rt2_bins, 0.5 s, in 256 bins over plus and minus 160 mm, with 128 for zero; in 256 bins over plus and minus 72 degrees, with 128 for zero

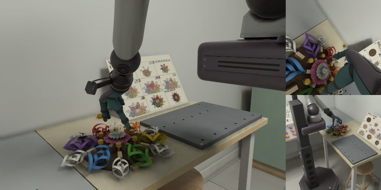R 421 197 87, 1 -26 -97, 100 3 0, 96, tips 15 -12 123, 23 103 125, 6 106 125, -10 40 66, -21 39 59. Base. Camera -164 572 339, 75 -62 -24, -65 -76 -3

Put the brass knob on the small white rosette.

0 183 107 128 132 128 123 102 128 151 129 128 111 129 128 109 128 128 128 128 128 128 128 128 128 128
